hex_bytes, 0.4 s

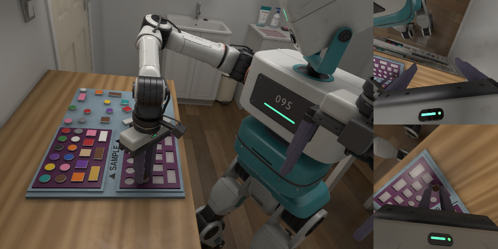R -40 516 466, 0 100 0, -61 0 -79, 24. L 270 298 262, 0 100 0, 56 0 -83, 128. Base. Camera 562, 9 58 81, 99 -15 0

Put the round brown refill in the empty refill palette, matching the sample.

801801832800800800E2C800800800800800800000800800800
